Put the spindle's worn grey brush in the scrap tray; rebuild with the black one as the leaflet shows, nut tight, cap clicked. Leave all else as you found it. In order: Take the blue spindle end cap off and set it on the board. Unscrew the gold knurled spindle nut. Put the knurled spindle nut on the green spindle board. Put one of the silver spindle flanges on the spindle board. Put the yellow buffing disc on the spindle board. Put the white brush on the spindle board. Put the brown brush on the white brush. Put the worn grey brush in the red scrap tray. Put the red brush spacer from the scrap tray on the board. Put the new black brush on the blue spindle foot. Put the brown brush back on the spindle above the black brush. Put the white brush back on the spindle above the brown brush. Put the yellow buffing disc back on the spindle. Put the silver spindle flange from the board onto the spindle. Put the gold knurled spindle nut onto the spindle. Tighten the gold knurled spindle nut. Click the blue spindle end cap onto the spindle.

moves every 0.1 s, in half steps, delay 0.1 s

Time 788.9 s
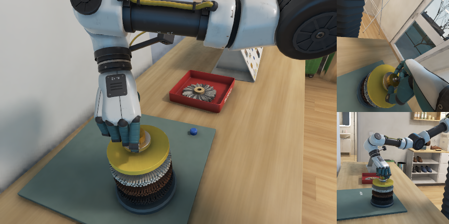C538 R479574323500600500511500401020t516522606i517570607m506544571r490540563l479539557e548519325

R504496500500550500500t501505499i501494499m500500497r500500497l500500498
R503496499500562500500t501506499i501492498m500500497r500500497l500500498
R503496499500582500500t502507498i501491497m500500497l500500498
R504496500499596502500t502508498i501490497m500500497r500501498l500501498
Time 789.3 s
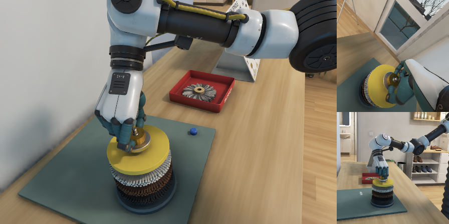C538 R479574323501600501470501405019t516522607i517570607m506544567r491540559l479539554e559530333

R504496500499600502500t502509497m500500497l500501498
R504496500499602502500r499501498
R505496498501604503500m500501498r499501499l500501499
R505496498502606501500
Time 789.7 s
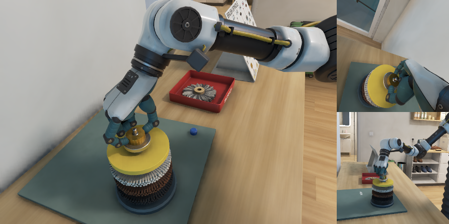C538 R479574323501600500415500447019t516523607i517570608m506544564r490541557l479540552e575540340

R505496498500608500500
R504496500502610501500r500502499l500501499
R504496500502614501500
R505496498503616499500
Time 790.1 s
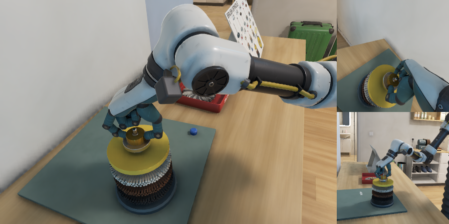C538 R480574324500600499402500521020t517523607i517570608m506545563r490542556l478542551e580550327

R505496498503618499500
R505496498503618499500
R505496498503618499500
R504496497503616499500t500507498i501491497
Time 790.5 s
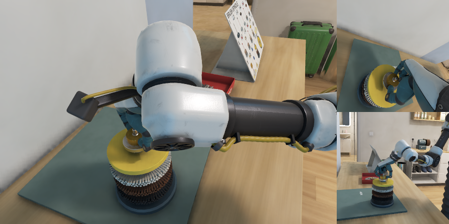C538 R480574323500600499450501587020t518523607i517570608m506545563r490543556l478542551e572549307

R504496497503614499500i502491496
R504496497501608498500t500508497
R505494498500588500500
R505494498502550501500t501504499i500494498
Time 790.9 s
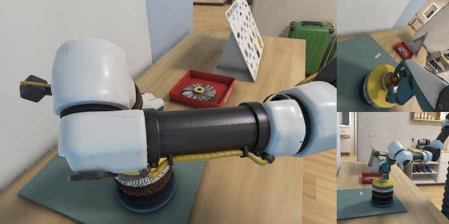C538 R480574323500600500526500597020t517523607i518570608m506545563r490543556l478542551e556536297

Rt501503499i500496499
Rt501504498i500495498
Rt501505498i501494498
hold
